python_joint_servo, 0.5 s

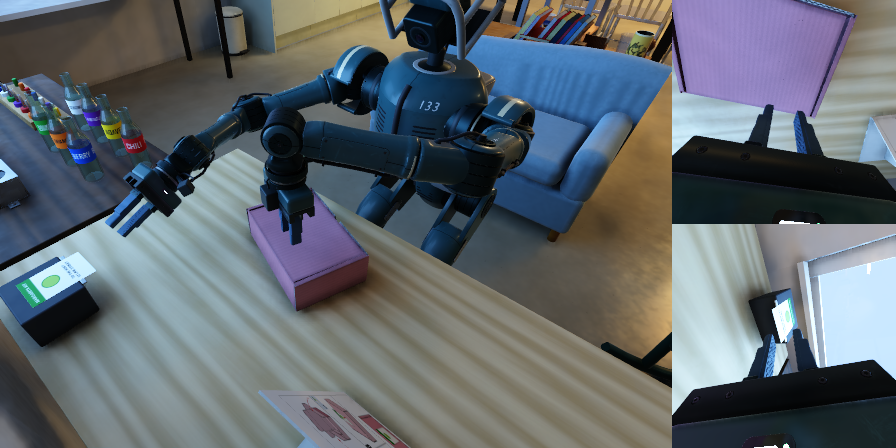R joints 73 32 -63 72 -150 41 -48, 762 -204 123, 93 12 -34, 34 3 94, 26. L joints 109 14 -94 63 -74 98 -146, 545 69 152, 1 0 -100, 28 96 0, 30. Torso joints 194. Base. Camera 870 500 671, -53 -51 -68, -71 71 2
right.servo_j([1.272, 0.558, -1.092, 1.251, -2.612, 0.722, -0.832])
right.gripper.move(0.026)
left.servo_j([1.906, 0.242, -1.644, 1.107, -1.285, 1.717, -2.546])
left.gripper.move(0.030)
torso.move(0.194)
base.move(0.000, 0.000, 0.000)

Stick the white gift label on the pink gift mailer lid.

right.servo_j([1.302, 0.459, -1.102, 1.082, -2.677, 0.720, -0.827])
